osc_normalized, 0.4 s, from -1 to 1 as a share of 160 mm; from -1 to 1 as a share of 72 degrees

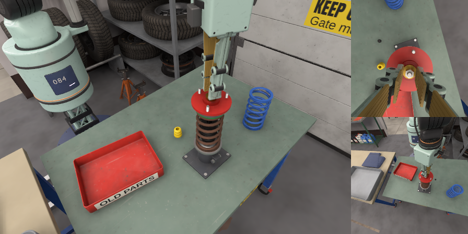R 860 237 328, 0 0 -100, 89 -45 0, 27. Camera 1141 -109 665, -56 43 -71, 66 75 -6

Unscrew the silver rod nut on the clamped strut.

[0.000, 0.000, 0.000, 0.000, 0.000, 0.000, 0.90]
